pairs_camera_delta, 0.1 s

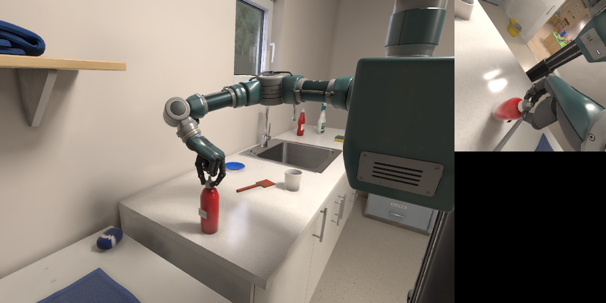R -48 88 722, -5 98 19, 97 9 -22, 17, tips 15 26 123, 25 61 125, 6 54 124, -10 42 56, -22 42 51. Camera 1375, 3 -96 -29

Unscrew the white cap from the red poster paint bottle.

position x=+0 y=+6 z=+3 rotation rx=+0.2 ry=-8.6 rz=-3.0 grip=-15 thumb thumb_x=+2 thumb_y=+26 thumb_z=-9 index index_x=-3 index_y=-13 index_z=-5 middle middle_x=+0 middle_y=-11 middle_z=-6 ring ring_x=+0 ring_y=+0 ring_z=+0 little little_x=+0 little_y=+0 little_z=+0
